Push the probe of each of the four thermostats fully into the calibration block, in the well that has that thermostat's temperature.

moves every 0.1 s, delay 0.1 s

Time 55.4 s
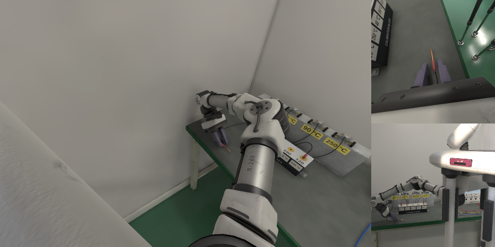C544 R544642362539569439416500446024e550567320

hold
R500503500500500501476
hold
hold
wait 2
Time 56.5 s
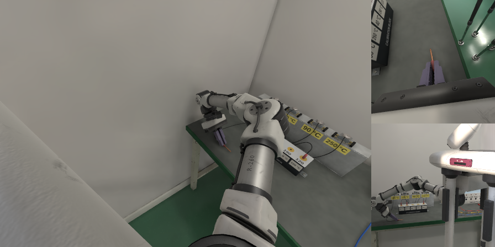C544 R544642362539569439416501446007e550568320

R507471499509507498500e512471487
R509467499513510497500e515466482
R511467501515512497500
R513467503516512497500
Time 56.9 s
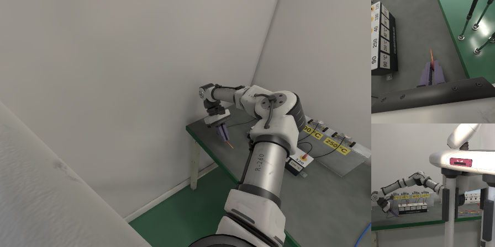C544 R546633362536575445412509454007e555558315

R517470505516512497500
R520472508516512497500
R522476511515512497500
R524478512515511496500e514489482
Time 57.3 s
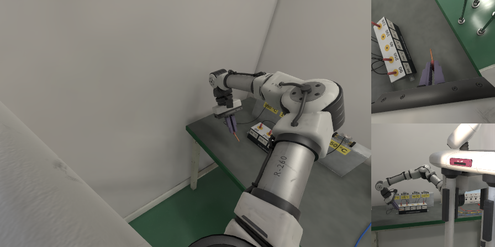C544 R553621363532585457406521473007e561547306

R526480513516511496500e517495482
R528481513516511496500e519500482
R529483513516512497500e518502483
R529484513516512497500e518505483
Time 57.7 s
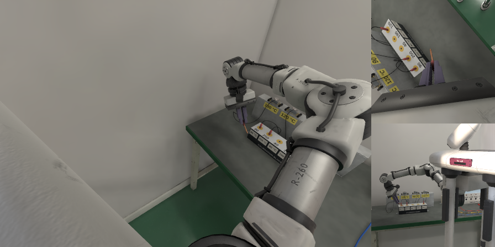C544 R563612368531591471405530494007e567544299

R530485512516512496500e517505483
R531486510516511496500e518507482
R532486508516511496500e519508480
R533487505516511497500e520510479
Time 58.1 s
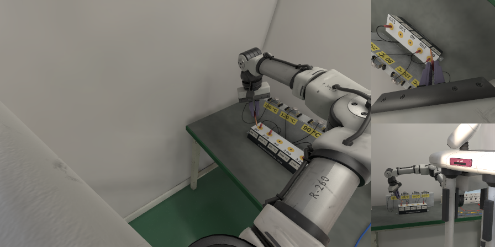C544 R575606373532594487407534517007e574546292

R533488500516512497500e519505475
R533490495516512496500e520506471
R531491488516511496500e522508466
R528493483516511497500
